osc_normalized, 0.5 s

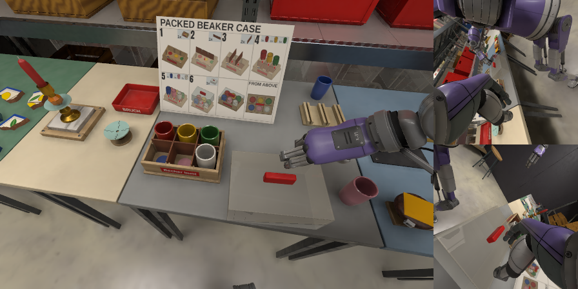R 337 -244 143, 35 -4 -93, 9 100 -1, 63, tips 15 8 125, 24 86 126, 7 86 125, -10 40 66. L 241 375 258, 38 2 -92, 6 100 4, 13, tips 15 -33 124, 23 -60 125, 6 -61 125, -10 -40 66. Base. Head -10 54. Camera 160 -13 498, 58 -10 -81, -18 -98 0

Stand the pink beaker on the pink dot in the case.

[-0.289, -0.656, -0.028, 0.010, 0.011, -0.373, -0.31, 0.000, 0.000, 0.000, 0.000, 0.000, 0.000, 0.000, 0.000, 0.000, 0.000, 0.000, 0.000, 0.000, 0.000, 0.000, 0.000, 0.000, 0.000, 0.73, 0.000, 0.000, 0.000, 0.000, 0.000, 0.000, 0.000, 0.000, 0.000, 0.000, 0.000, 0.000, 0.000, 0.000, 0.000, 0.000, 0.000]
